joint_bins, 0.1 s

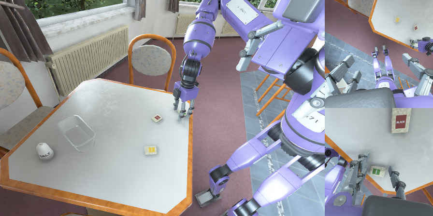R joints 56 119 -70 140 74 -44 45, 303 -377 811, -1 0 -100, 9 -100 0, 66. L joints 129 45 -47 109 -63 115 -78, 412 -31 1210, 1 0 -100, 0 -100 0, 128. Torso joints 396. Camera 717 93 1347, -41 -64 -65, -89 44 13

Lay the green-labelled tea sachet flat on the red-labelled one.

128 128 128 128 128 128 128 131 128 128 128 128 128 128 128 255 128
